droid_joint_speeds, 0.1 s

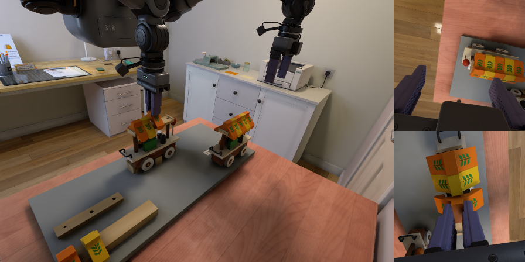R joints 110 27 -114 123 -68 8 94, 379 -109 217, 0 0 -100, -100 1 0, 15. L joints 120 22 -129 71 -73 35 135, 604 238 331, 0 0 -100, 0 -100 0, 94. Torso joints 621. Base. Camera 839 -454 486, -54 67 -51, 74 66 9

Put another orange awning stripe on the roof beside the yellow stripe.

[-0.02, 0.03, -0.02, 0.02, 0.01, -0.03, -0.06, 1.00, 0.00, 0.00, 0.00, 0.00, 0.00, 0.00, 0.00, 0.00, 0.000, 0.000, 0.000, 0.00]
